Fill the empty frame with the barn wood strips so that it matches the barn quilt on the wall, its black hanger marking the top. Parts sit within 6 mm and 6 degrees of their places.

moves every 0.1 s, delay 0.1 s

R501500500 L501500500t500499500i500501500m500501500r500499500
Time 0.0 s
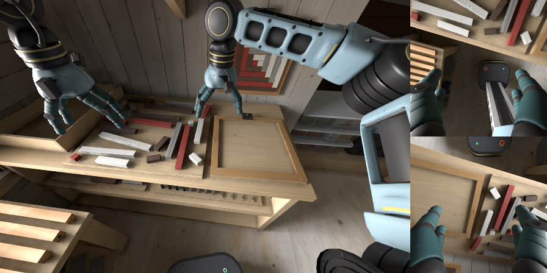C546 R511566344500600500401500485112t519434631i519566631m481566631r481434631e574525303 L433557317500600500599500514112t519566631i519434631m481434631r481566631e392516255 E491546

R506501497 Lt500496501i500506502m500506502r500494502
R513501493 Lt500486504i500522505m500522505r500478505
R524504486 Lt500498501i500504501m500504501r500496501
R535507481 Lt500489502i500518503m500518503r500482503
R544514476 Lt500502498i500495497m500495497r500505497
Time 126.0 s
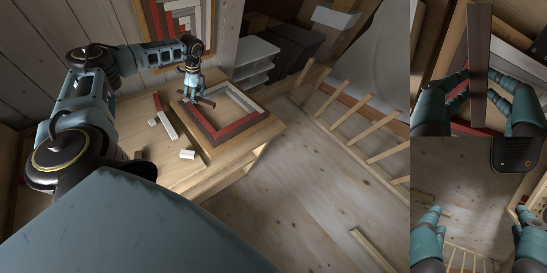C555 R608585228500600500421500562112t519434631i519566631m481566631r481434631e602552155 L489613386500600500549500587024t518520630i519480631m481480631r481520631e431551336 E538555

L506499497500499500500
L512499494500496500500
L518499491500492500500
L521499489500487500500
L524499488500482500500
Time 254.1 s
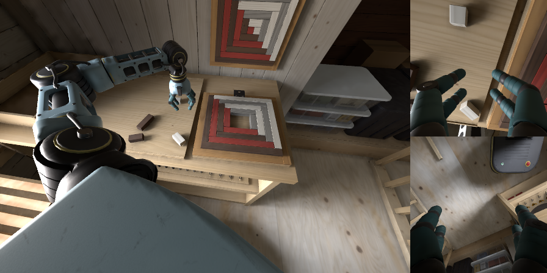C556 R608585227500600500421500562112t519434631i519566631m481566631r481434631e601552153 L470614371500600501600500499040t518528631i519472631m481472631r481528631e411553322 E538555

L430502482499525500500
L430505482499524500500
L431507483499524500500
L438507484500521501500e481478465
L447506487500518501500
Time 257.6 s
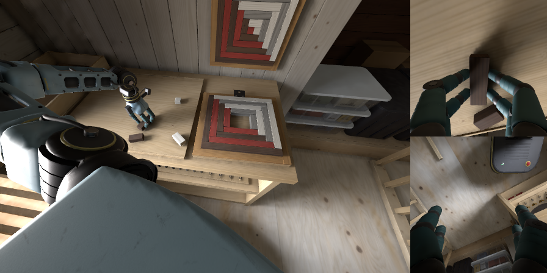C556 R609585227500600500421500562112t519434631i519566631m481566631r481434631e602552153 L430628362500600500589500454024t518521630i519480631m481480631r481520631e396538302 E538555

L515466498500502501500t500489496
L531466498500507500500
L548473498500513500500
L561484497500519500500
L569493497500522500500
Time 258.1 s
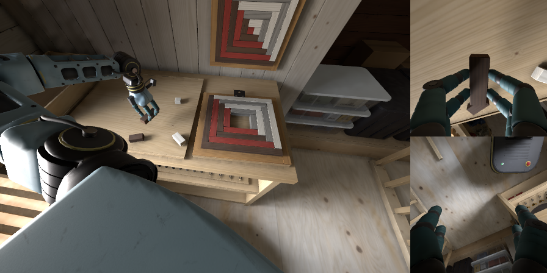C555 R609585227500600500421500562112t519434631i519566631m481566631r481434631e602552153 L441616361500600500585500447024t518521630i519480631m481480631r481520631e396537301 E538555

L571497497500523500500
L572499497500523500500
L572499497500523500500
L572500497500523499500
L572499497500523499500
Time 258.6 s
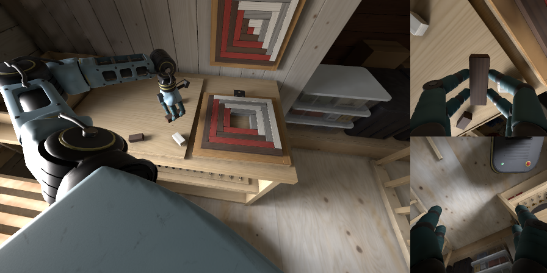C555 R608585227500600500421500562112t519434631i519566631m481566631r481434631e602552153 L470615361499600500563501422024t518521630i519480631m481480631r481520631e405549317 E538555

L572500496500523499500e551531536
L572499496500523500500
L572499496501523500500
L572500497501523499500
L572501497501523499500
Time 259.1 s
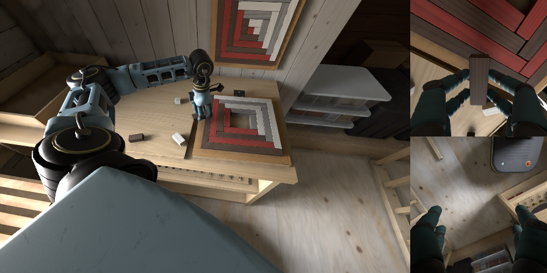C556 R608585227500600500421500562112t519434631i519566631m481566631r481434631e601552153 L502615359499600499531500405024t518521630i519480631m481480631r481520631e431563333 E538555

L572503497501523499500
L571505496501523499500
L567507496501522499500
L559506497501520499500
L547505497501516499500
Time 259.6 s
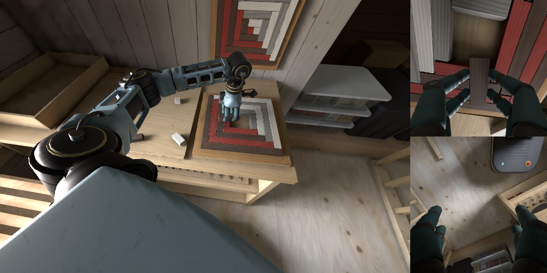C556 R608585227500600500421500562112t519434631i519566631m481566631r481434631e601552153 L528617359499600499502499400024t518521630i519480631m481480631r481520631e453567337 E538555

L535503498501511499500
L523501498501507499500
hold
L504500499
hold
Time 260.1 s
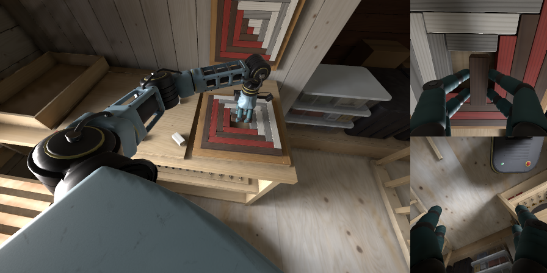C556 R608585227500600500421500562112t519434631i519566631m481566631r481434631e601552153 L541618358500600500488500401024t518521630i519480631m481480631r481520631e467567336 E538555

hold
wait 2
L500505498500499500500
L500510498
L500514498
L500514499
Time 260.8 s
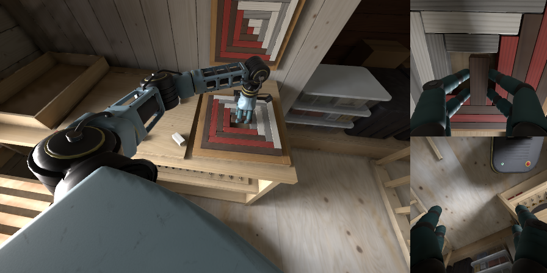C556 R608585227500600500421500562112t519434631i519566631m481566631r481434631e601552153 L541620358500600500489500401024t518521630i519480631m481480631r481520631e467568336 E538555

L500514499
L499513499
L500512498
L500510498
L500506498
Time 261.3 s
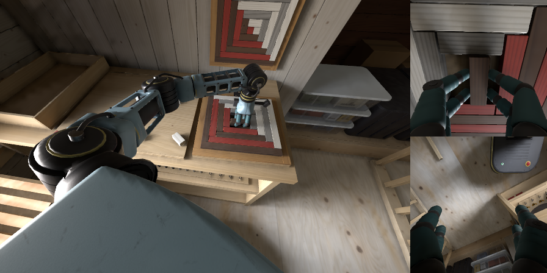C556 R608585227500600500421500562112t519434631i519566631m481566631r481434631e601552153 L541626358500600500489500401024t518521630i519480631m481480631r481520631e467570335 E538555

hold
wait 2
L500500500t500494498i500510497m500510497r500490497
L500499501499500500500t500499500i500499500m500501500r500501500
L500498502492500501500t500502500i500498500m500498500r500502500
L500496502484499502500t500503500i500497500m500497500r500503500
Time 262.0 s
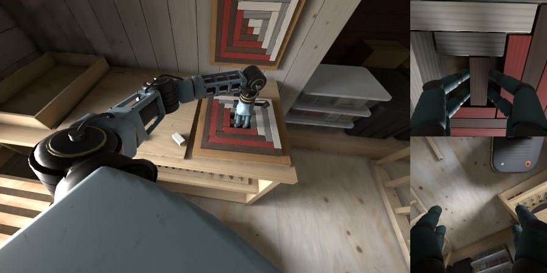C555 R608585227500600500421500562112t519434631i519566631m481566631r481434631e601552153 L541627358500600500489500401026t518521630i519480631m481479631r481521631e468571335 E538555

L500495501478500503500
L501495499477500503500
L500496493481500502500i500497500m500498500r500501500
L499496488487500501500r500501500
L498498484t500501501r500501500
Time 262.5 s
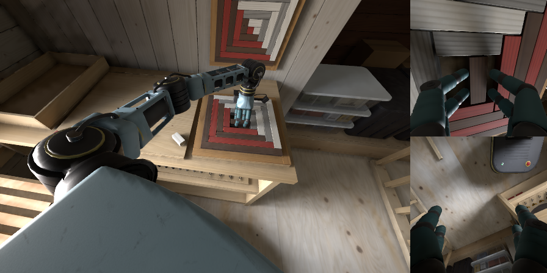C556 R608585227500600500421500562112t519434631i519566631m481566631r481434631e601552153 L541626358496596473490473404032t518524630i519476631m481476631r481524631e477569333 E538555

L497499484r500501500
L498499487
L499499490
hold
hold
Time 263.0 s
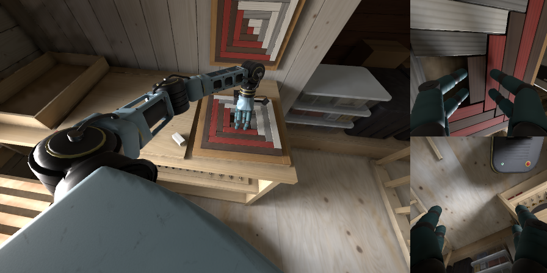C556 R608585227500600500421500562112t519434631i519566631m481566631r481434631e601552153 L540625353496595468490468406035t518525631i519474631m481475631r481525631e475570333 E538555

hold
L500499500
L500496501i500501500
L499489501
L496480500502500500500
L483476497505499499500
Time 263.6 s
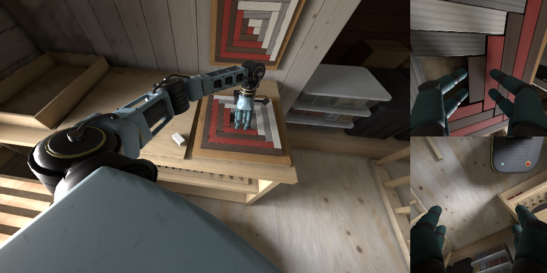C556 R608585227500600500421500562112t519434631i519566631m481566631r481434631e601552153 L540624353496595468490467406035t518525631i519474631m481474631r481525631e475570333 E538555

L467476494509498499500t500503500i500497500m500498500r500503500
L449483491513496499500
L436490489515495499500i500498500m500498500
L429495488516495499500
L427498487516495500500m500499500
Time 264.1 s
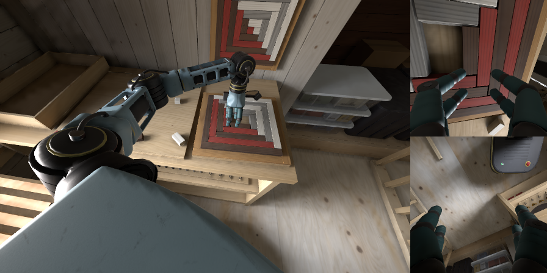C556 R608585227500600500421500562112t519434631i519566631m481566631r481434631e601552153 L526616352499598481493481402039t518528631i519472631m481473631r481527631e455568337 E538555

L427499487513495500500
L427500487510494501500
L427500488505494501500
L427500489502494501500
L427499489500495501500
